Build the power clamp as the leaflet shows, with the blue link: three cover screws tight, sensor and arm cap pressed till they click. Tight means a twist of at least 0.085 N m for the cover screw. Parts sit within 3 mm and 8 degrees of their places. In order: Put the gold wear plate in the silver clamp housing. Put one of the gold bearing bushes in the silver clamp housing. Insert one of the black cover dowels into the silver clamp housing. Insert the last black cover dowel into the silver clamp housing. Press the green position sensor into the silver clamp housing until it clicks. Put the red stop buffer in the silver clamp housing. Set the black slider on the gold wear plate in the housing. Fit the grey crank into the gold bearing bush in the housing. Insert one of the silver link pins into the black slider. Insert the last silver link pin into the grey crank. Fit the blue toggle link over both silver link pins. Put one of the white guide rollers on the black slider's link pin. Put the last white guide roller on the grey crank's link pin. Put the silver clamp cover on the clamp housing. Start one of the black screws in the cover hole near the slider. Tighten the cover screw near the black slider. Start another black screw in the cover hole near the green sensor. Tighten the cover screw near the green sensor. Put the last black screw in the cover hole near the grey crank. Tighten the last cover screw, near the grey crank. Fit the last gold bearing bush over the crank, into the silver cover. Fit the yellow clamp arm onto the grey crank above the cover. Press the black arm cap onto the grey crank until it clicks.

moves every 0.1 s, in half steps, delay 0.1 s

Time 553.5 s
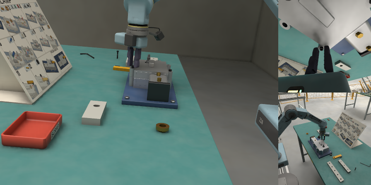C518 R503557496500600500584500445016e572463492

R501500506500388500500
R501500506500390500500
R500500507500390500500
R497500507500396500500
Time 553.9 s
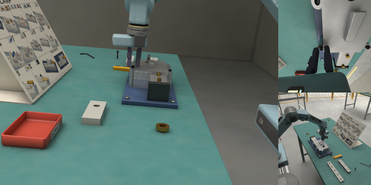C518 R504557497500600501597500526016e573465500

R496500505499404498500
R497502502499428498484
R496502500500466500500
R498500497500514500500
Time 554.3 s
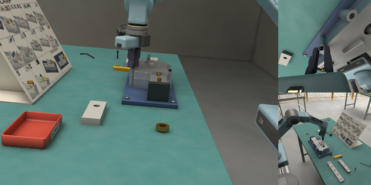C518 R503557498500600501564500577014e574467506

R500500496500558500500
R501500497500588500500
R501500497500602500500
R502500499500608500500
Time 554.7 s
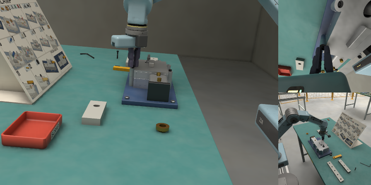C518 R503557497500600500592500540008e573466503

R502500499500612500500
R501500497502612499500
R501500497502612499500
R501500497502614499500
